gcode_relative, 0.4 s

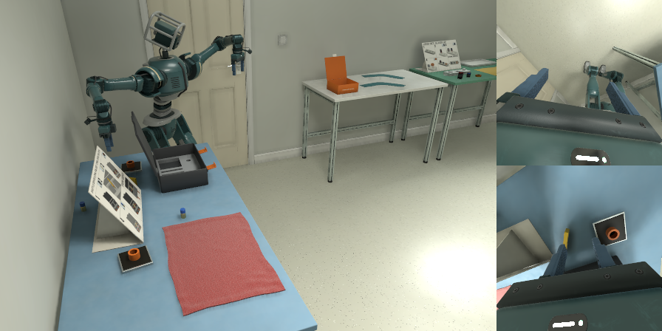R 179 -710 184, 1 0 -100, -56 83 0, 49. L 362 334 334, 0 0 -100, 0 -100 0, 110. Base. Camera 1570 -1947 945, -40 79 -46, 90 44 -3

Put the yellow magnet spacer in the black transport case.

T1 G91 G1 X59.5 Y-19.6 Z-64.0 A0.4 B-0.1 C-17.9 S44.2
